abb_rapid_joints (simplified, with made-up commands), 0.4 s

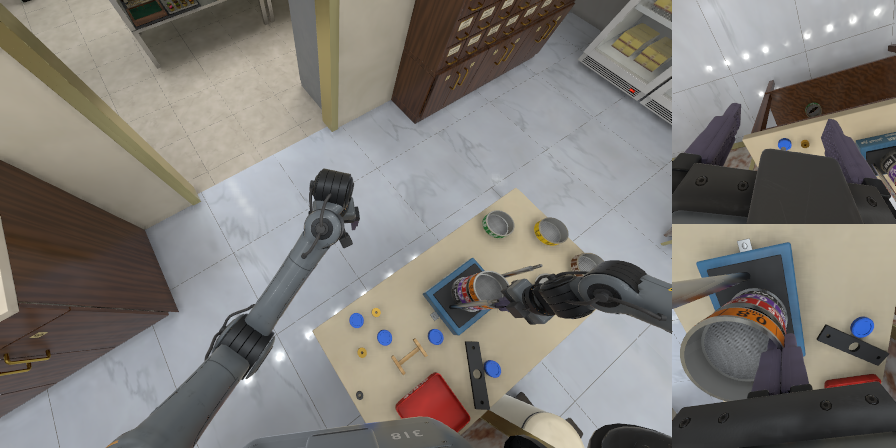R joints 37 97 -83 122 -47 -18 -9, 214 -469 180, -1 0 -100, -88 -47 0, 5. L joints 23 -8 -40 90 21 -115 20, 462 -28 261, 0 0 -100, 0 -100 0, 94. Torso joints 546. Base. Camera 216 -6 914, 36 -4 -93, -11 -99 0
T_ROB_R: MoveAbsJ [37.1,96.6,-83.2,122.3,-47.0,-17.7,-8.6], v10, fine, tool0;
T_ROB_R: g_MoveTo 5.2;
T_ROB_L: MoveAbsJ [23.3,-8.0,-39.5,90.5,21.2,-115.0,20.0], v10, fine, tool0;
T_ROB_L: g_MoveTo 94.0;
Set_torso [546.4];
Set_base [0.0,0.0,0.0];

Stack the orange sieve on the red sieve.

T_ROB_R: MoveAbsJ [36.7,96.5,-83.6,122.1,-45.7,-18.1,-9.2], v10, fine, tool0;
T_ROB_R: g_MoveTo 0.0;
Set_base [0.1,0.0,0.0];
